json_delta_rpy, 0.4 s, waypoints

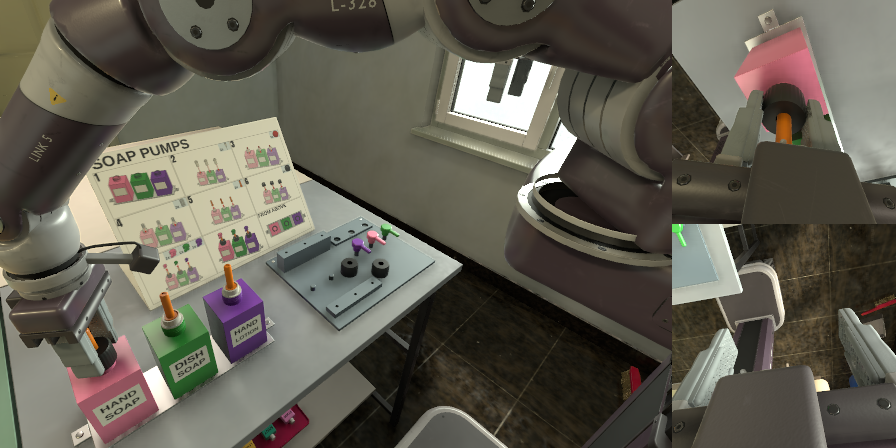R 348 -275 362, 0 0 -100, 0 -100 0, 94. L 430 562 130, 0 0 -100, 83 -55 -1, 37. Base. Camera 35 536 519, 59 -59 -55, -68 -73 5

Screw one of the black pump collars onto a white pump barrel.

{"right": {"position": {"x": 0.5, "y": 0.7, "z": 0.0}}, "left": {"position": {"x": 2.2, "y": 1.9, "z": -1.2}, "rotation": {"roll": -0.1, "pitch": 0.4, "yaw": -50.0}, "grip": 0.37}, "base": {"forward": -0.1, "left": 0.0, "turn_left": 0.0}}
